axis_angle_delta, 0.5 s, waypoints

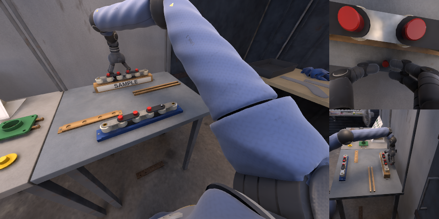R 1004 -89 36, 4 1 -100, -10 99 1, 22, tips 0 -23 159, 15 22 160, -15 22 160. Base. Camera 134 -40 384, 69 -33 -64, -43 -90 0

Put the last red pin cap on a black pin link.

position: 0.6 0.2 -3.2; rotation: 0.03 -0.99 -0.11 3.4; gripper: 2.3; thumb: 0.0 0.0 0.0; index: 0.0 0.0 0.0; middle: 0.0 0.0 0.0
base: 0.0 0.0 0.0
